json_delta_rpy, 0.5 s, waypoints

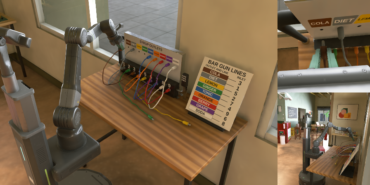R 710 266 217, 50 0 -86, -1 -100 0, 16. Base. Camera -513 -1095 1061, 59 58 -56, 70 -72 0

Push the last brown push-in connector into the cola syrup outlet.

{"arm": {"position": {"x": 15.5, "y": 0.7, "z": -4.9}, "rotation": {"roll": 0.2, "pitch": -0.3, "yaw": 0.0}, "grip": 0.00}}
